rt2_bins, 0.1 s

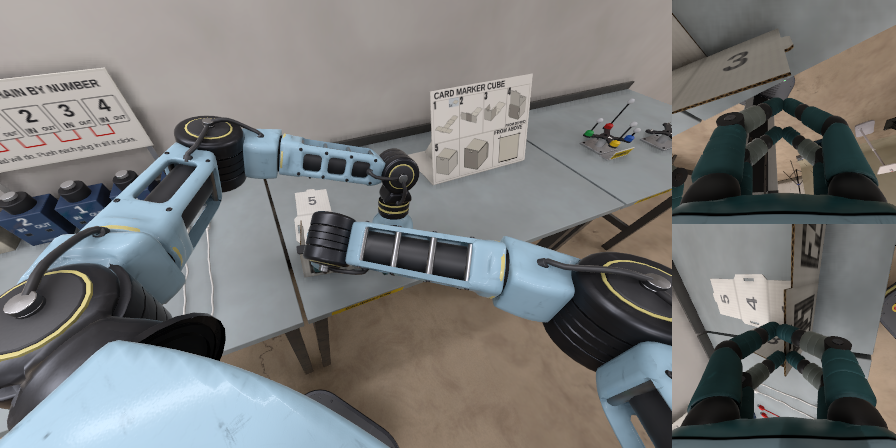R 382 224 128, 39 34 -86, -65 -56 -52, 0, tips 19 -11 131, 19 0 124, -19 10 129, -19 -6 130. L 435 82 105, -25 -21 -94, 39 -92 10, 0, tips 18 6 130, 19 -8 131, -19 -8 130, -19 5 130. Base. Head 30 50. Camera 119 39 600, 56 32 -77, 50 -87 0

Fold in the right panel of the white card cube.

0 128 128 128 128 128 128 249 128 128 128 128 128 128 128 128 128 128 128 128 138 134 128 126 131 134 255 128 128 128 128 128 128 128 128 128 128 128 128 128 128 128 128 128
